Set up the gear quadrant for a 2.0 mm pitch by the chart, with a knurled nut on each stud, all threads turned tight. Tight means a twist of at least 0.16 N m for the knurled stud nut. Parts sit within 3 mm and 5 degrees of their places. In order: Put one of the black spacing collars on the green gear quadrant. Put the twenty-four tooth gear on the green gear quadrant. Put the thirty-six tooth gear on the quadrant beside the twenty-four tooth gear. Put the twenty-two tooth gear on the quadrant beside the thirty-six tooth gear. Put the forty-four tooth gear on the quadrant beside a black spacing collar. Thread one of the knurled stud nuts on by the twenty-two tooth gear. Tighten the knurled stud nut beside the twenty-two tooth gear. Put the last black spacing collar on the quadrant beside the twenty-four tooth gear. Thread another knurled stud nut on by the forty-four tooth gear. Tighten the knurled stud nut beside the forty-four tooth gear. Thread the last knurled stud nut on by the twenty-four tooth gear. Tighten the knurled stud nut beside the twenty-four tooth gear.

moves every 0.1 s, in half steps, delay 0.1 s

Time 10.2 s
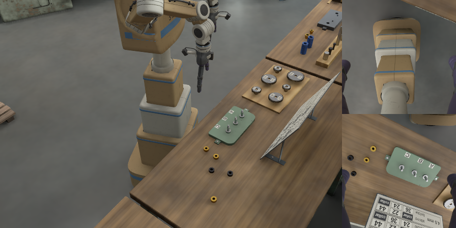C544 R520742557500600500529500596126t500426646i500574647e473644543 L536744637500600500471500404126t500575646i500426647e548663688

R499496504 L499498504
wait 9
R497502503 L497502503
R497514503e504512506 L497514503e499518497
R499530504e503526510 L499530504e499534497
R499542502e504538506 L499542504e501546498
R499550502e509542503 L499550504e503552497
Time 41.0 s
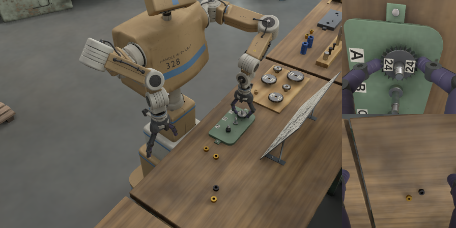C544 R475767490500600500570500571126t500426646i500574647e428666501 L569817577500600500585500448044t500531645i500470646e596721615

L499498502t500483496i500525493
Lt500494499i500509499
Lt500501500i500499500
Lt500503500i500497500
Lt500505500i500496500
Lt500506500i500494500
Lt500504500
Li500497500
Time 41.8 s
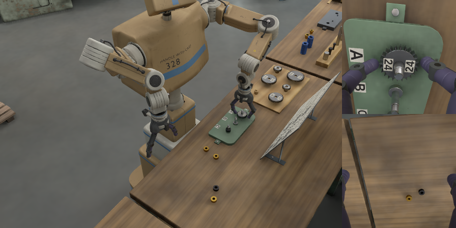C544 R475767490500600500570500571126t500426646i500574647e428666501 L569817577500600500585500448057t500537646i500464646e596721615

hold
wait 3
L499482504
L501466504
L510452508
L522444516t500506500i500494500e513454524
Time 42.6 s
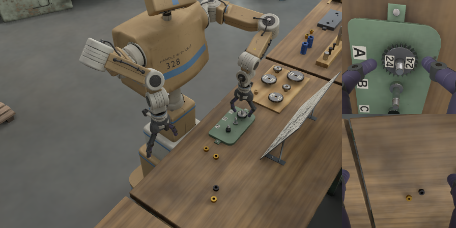C544 R475767490500600500570500571126t500426646i500574647e428666501 L569815577500600500585500448059t500538646i500463646e596718615

L545450528500502500500t500514500i500485500
L566464542500506500500
L579478548500506500500t500508500
L584490550502506501500
L586496551502506501500
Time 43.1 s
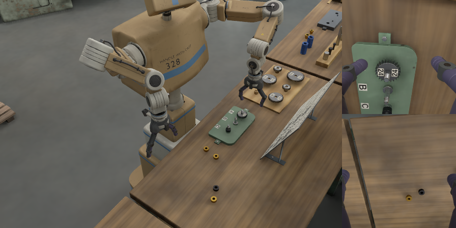C544 R475767490500600500570500571126t500426646i500574647e428666501 L583803585500600499584499445086t500551646i500449647e603709629

L584498550500506500500
L584500552501506498500
L581502549501506498500
L570506543500506500500
L556512534498506499500e502500524
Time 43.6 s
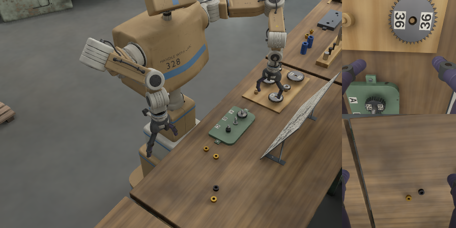C544 R475767490500600500570500571126t500426646i500574647e428667501 L606803599500600500580500440088t500552646i500448646e607709646

L533518522499506497500e500502506
L517518512501506498500e501510498
L506512506
hold
hold
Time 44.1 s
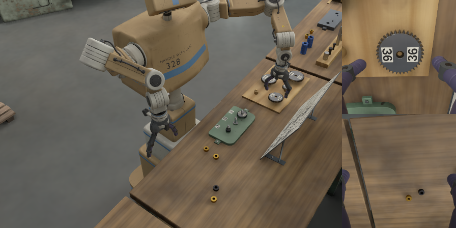C544 R475767490500600500570500571126t500426646i500574647e428667501 L615808604499600500577501436088t500552646i500448646e608711650

hold
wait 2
L496496499
hold
hold
L497498501
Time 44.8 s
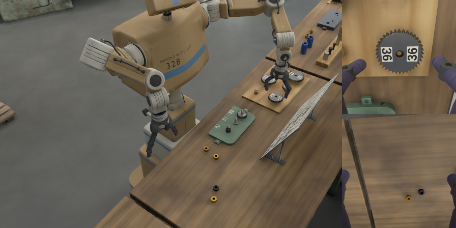C544 R475767490500600500570500571126t500426646i500574647e428666501 L615808604500600500577500436088t500552646i500448646e608711650

hold
L497500501
L499510504500496500500
L499520504501492498500
L499526502501492498500
L501526503498492499500t500498500i500501500
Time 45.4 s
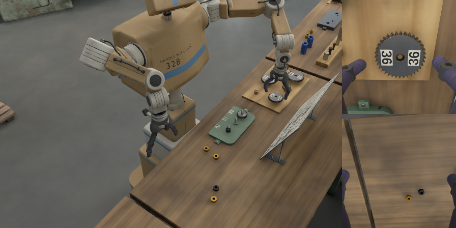C544 R475767490500600500570500571126t500426646i500574647e428666501 L615811604500600500580500439088t500552646i500448646e608712649

L501520504498494499500t500491500i500510500
L499512502t500497500i500504500
Lt500491500i500513500
L497498501500500500500t500502500i500498500
Lt500499500i500505500
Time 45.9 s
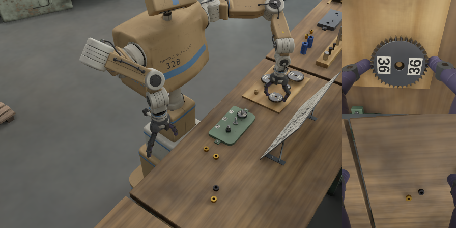C544 R475767490500600500570500571126t500426646i500574647e428666501 L616816604500600500582500442075t500546646i500455646e608715649

Li500507500
Lt500488499i500522497
Lt500479498i500533493
Lt500477497i500534492
Lt500474496i500535491
Lt500475496
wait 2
L497484501
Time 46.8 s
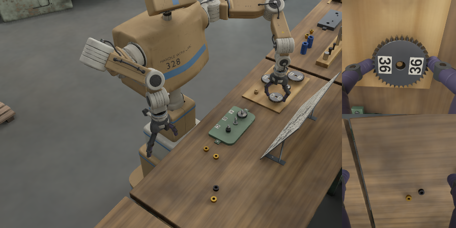C544 R475767490500600500570500571126t500426646i500574647e428666501 L616816604500600500582500442068t500545646i500460646e608715649

L496466501
L487448494
L474442485
L450450468500498500500
L428468452
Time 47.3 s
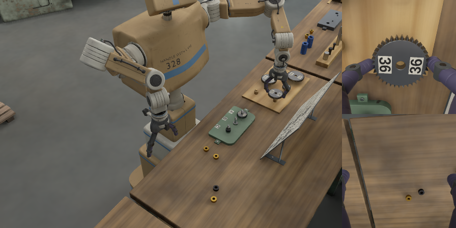C544 R475767490500600500570500571126t500426646i500574647e428666501 L613807602500600500582500442068t500545646i500460646e608711650

L416482444502496501500e491490434
L414492443e484496423
L416496444500496500500e480502423
L415496445499496502500e477508426
L413494445499494502500e470506422
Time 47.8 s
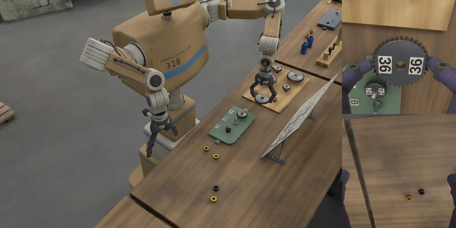C544 R475767490500600500570500571126t500426646i500574647e428667501 L592803588501600501584500445068t500545646i500460646e604709633

L415496445e462498419
L418498444498496499500e456490419
L417498446498496499500e449494421
L429500454499496502500
L442508465499496502500
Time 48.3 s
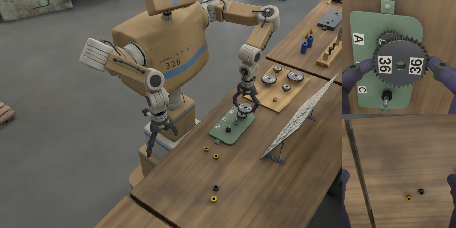C544 R475767490500600500570500571126t500426646i500574647e428666501 L569803572501600500586499449068t500545646i500460646e594708611

L463514479498496499500
L480514489498496499500
L492508497
L497500501
hold
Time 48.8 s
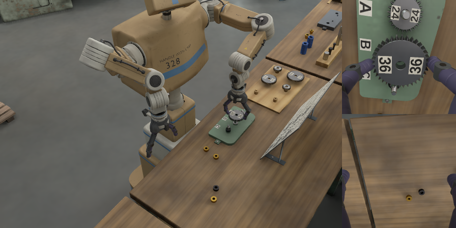C544 R475767490500600500570500571126t500426646i500574647e428666501 L559807566501600500588500452068t500545646i500460646e587712603

hold
hold
hold
L502496505
hold
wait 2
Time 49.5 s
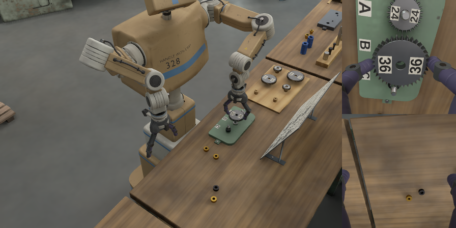C544 R475767490500600500570500571126t500426646i500574647e428666501 L559807566501600500588499452068t500545646i500460646e587712604

hold
L499498502
L497502503500502500500
L499506504
L499508502
L499506502
L499506504
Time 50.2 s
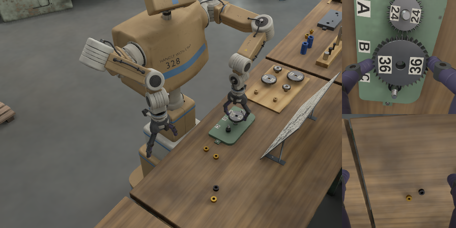C544 R475767490500600500570500571126t500426646i500574647e428666501 L559809566501600500587500451068t500545646i500460646e587714603

L499506504
L499506502
L501506503
L501508503
L501508503
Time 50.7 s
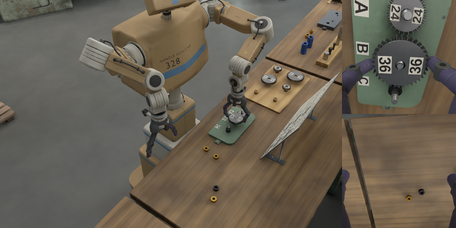C544 R475767490500600500570500571126t500426646i500574647e428666501 L559812566500600500587500451068t500544646i500460646e587716603

L501506503
L501506503
L501506503
L501508503
L501508503
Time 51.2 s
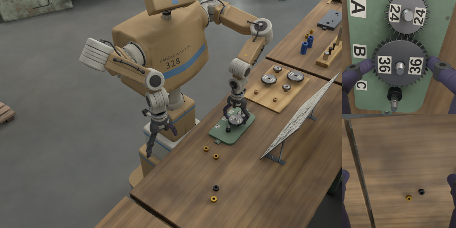C544 R475767490500600500570500571126t500426646i500574647e428666501 L559815566500600500587500451068t500544646i500459646e586718603

L501506503
L501504503
hold
hold
L499496502
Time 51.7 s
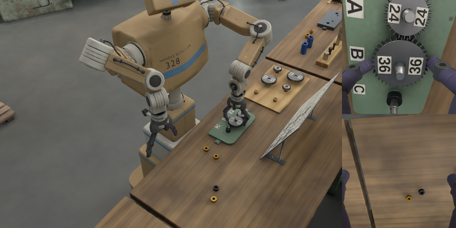C544 R475767490500600500570500571126t500426646i500574647e428666501 L559817566501600500587500451068t500544646i500459646e586719602

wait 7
Lt500477496i500535491
L501498504t500489499i500517498
Lt500501500i500500501
L502498505t500502500i500498500
Lt500504500i500496500
Lt500506500i500493499
Li500493499
Lt500501500i500495500
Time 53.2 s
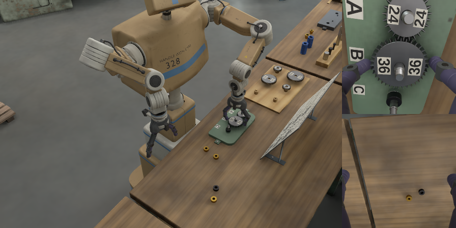C544 R475767490500600500570500571126t500426646i500574647e428666501 L559817566501600500587500451078t500549646i500454647e586719603

Li500498500
hold
Li500501500
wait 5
L497498501
hold
hold
L501494503
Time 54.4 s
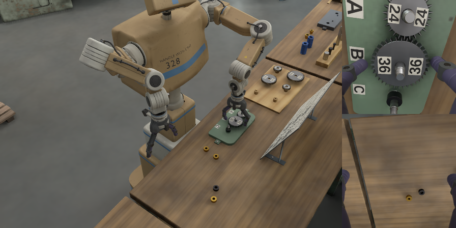C544 R475767490500600500570500571126t500426646i500574647e428666501 L559817566501600500587500451083t500550646i500450646e586719602

L501482504
L501468504
L507452511
L515444524t500495500i500506500
L531450546t500498500i500504500
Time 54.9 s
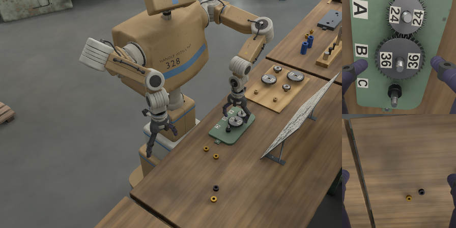C544 R475767490500600500570500571126t500426646i500574647e428666501 L560811567501600500587499451083t500550646i500450646e588715604

L548462569t500491500i500514500
L557478581i500505500
L560492584501502503500t500493500i500505500
L559498582502504501500i500511499e539490583
L558498583t500488499i500523496
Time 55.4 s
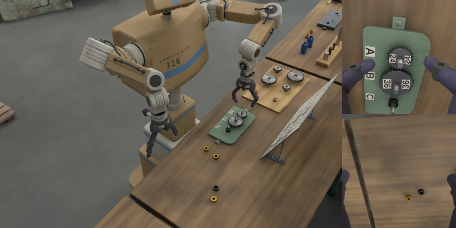C544 R475767490500600500570500571126t500426646i500574647e428666501 L573803584500600499587500451064t500540646i500460646e601709623

L557498585500504500500t500495499i500507499
L558498583t500502500i500492501
L558498583502504501500
L558498583503504499500
L558498583501504498500
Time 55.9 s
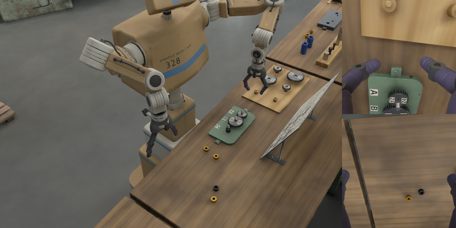C544 R475767490500600500570500571126t500426646i500574647e428666501 L589803606500600499585500448055t500537646i500466646e608708650

L559498582500504500500
L560498584500504500500
L557498581501504498500e480500578
L557498581503504499500
L557498581503504499500
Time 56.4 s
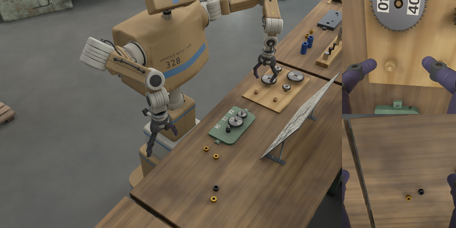C544 R475767490500600500570500571126t500426646i500574647e428666501 L606803629500600499583500444060t500539646i500462646e604710677

L555498580501504498500
L559496582501506498500
L557498581
L554500578501504498500
L549506567501504498500
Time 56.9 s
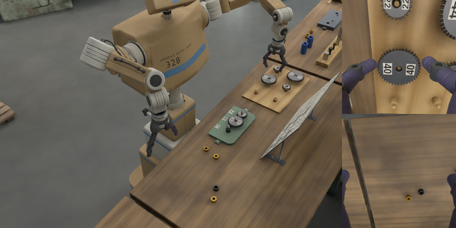C544 R475767490500600500570500571126t500426646i500574647e429666501 L622803651499600499581500441060t500539646i500462646e597713693

L539512553501504498500
L524518534501504498500
L511518517501504498500
L502510507
hold
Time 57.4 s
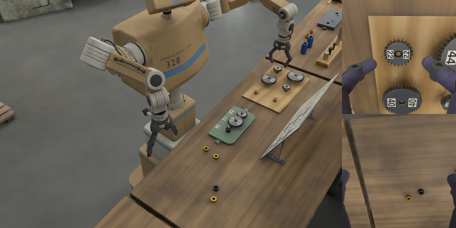C544 R475767490500600500570500571126t500426646i500574647e429666501 L631807664499600499578500438060t500539646i500462646e595715695

L496496499501500498500
hold
L498498499
L497508501500502500500
L496518501500504500500
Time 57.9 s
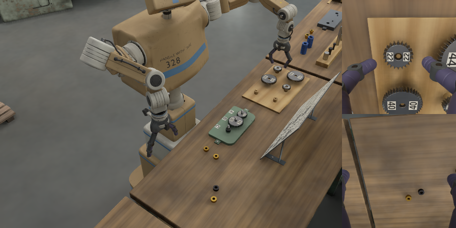C544 R475767490500600500570500571126t500426646i500574647e429666501 L632808664500600500578500438060t500539646i500462646e595715696

L494522498
L494524498501504498500t500496500i500504500
L496518501t500494499i500508499
L497508501t500497500i500503500
L497502501t500493499i500511498
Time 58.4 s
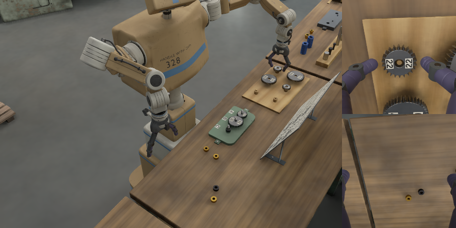C544 R475767490500600500570500571126t500426646i500574647e429666501 L631815664500600500576500435054t500535646i500465646e596716694

Lt500500501i500499501
hold
Lt500498500i500504500
Lt500487497i500518495
Lt500479494i500530490
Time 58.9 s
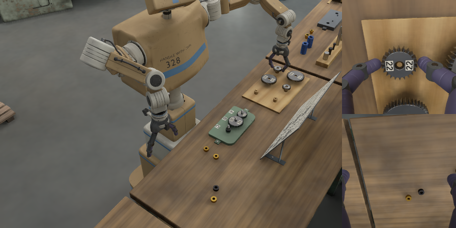C544 R475767490500600500570500571126t500426646i500574647e429666501 L631815664500600500576500435045t500532646i500470646e596716694

Lt500497500i500505500
Lt500489497i500516496
Lt500481494i500528490
Lt500478493i500531488
Lt500477493i500532488
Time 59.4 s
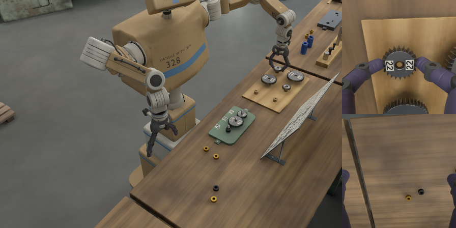C544 R475767490500600500570500571126t500426646i500574647e429666501 L631815664500600500576500435041t500530645i500473646e596716694

hold
Lt500478493
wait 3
L496496499
L494494498
hold
hold
L498496499
hold
L496488499
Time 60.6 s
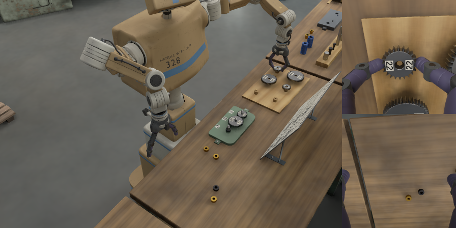C544 R475767490500600500570500571126t500426646i500574647e429666501 L631815664500600500576500435040t500529645i500473646e596716694

L496474501
L491458495
L484444480
L467446459
L449464434
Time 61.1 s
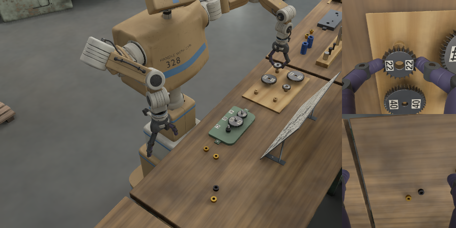C544 R475767490500600500570500571126t500426646i500574647e429666501 L629807661501600500576499435040t500529645i500472646e595715696

L438480415
L433490411
L434496414
L433498411499498502500
L432496409
